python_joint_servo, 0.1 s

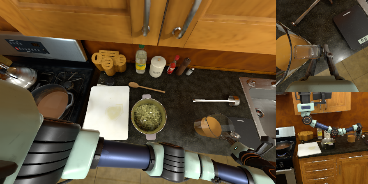R joints 5 56 48 33 -90 117, 670 68 143, 24 53 -81, 89 -46 -3, 10. Torso joints 417. Base. Head 96 68. Camera 194 56 680, -4 37 -93, 99 10 0
arm.servo_j([0.091, 0.972, 0.840, 0.584, -1.577, 2.041])
arm.gripper.move(0.010)
torso.move(0.417)
base.move(0.000, 0.000, 0.000)
head.move(1.676, 1.188)

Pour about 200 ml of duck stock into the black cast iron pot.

arm.servo_j([0.093, 1.000, 0.855, 0.596, -1.625, 2.075])
arm.gripper.move(0.000)
head.move(1.675, 1.187)
